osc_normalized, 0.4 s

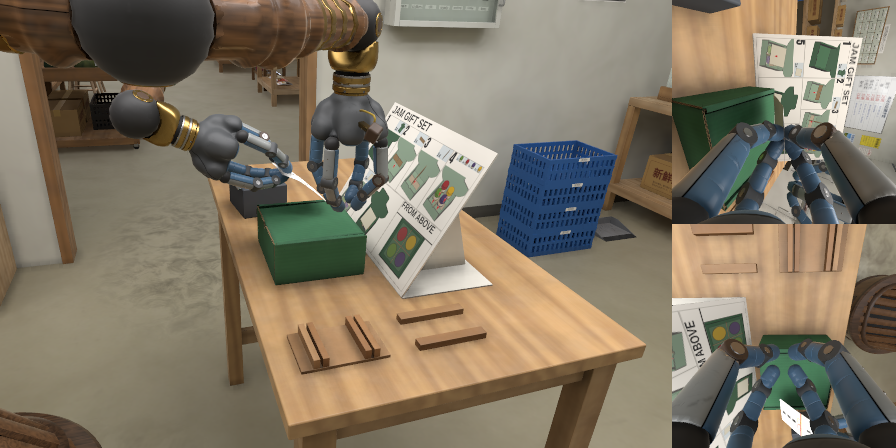R 783 -120 177, 0 1 -100, -71 71 1, 24, tips 0 -22 179, 22 0 179, 0 21 179, -22 0 179. L 705 50 175, 90 5 -43, 26 72 64, 4, tips 0 12 179, 12 0 178, 0 -12 179, -12 0 179. Base. Camera 512 -891 505, 29 86 -42, 95 -30 4

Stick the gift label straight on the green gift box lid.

[0.000, -0.003, 0.000, 0.000, 0.000, 0.000, 0.75, 0.000, 0.000, 0.000, 0.000, 0.000, 0.000, 0.000, 0.000, 0.000, 0.000, 0.000, 0.000, 0.111, -0.280, -0.066, 0.008, 0.003, -0.053, 1.00, 0.000, 0.000, 0.000, -0.007, -0.004, -0.004, 0.000, 0.000, 0.000, 0.007, -0.005, -0.005, 0.000, 0.000, 0.000]
